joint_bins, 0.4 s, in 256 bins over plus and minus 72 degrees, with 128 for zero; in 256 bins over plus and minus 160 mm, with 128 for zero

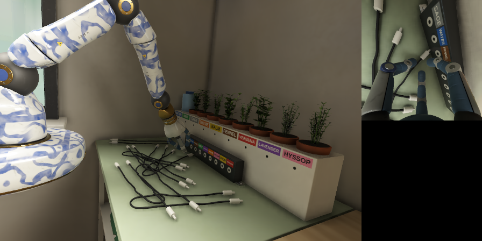R joints 11 45 23 111 37 -11 8, 623 99 53, 54 17 -82, 62 -74 25, 25, tips 0 -21 147, 18 10 147, -18 10 146. Torso joints 510. Base. Camera 214 -677 321, 44 88 -17, 90 -43 8

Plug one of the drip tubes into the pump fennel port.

118 129 114 120 130 146 125 45 128 128 128 128 128 128 128 128 128 128 128 128 128
